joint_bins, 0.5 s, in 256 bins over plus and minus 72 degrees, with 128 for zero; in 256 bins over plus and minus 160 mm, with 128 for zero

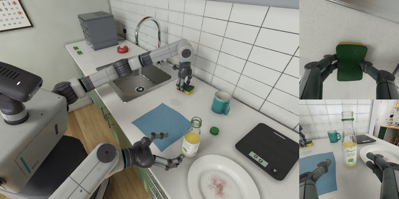R joints 135 38 -98 110 -138 40 -18, 725 30 89, 81 53 -25, 54 -84 0, 84, tips 0 -51 145, 12 50 147, -12 50 147. L joints 121 45 -72 40 -107 104 48, 775 497 26, 9 4 -99, 57 82 9, 44, tips 0 31 146, 12 -30 147, -12 -30 147. Torso joints 76. Camera 720 -263 560, -17 74 -65, 98 19 -4

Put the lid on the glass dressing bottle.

128 128 128 128 128 128 128 171 128 128 128 128 128 128 128 128 128 128 128 128 128 128 128 128 58 128 128 128 128 128 128 128 128 128 128
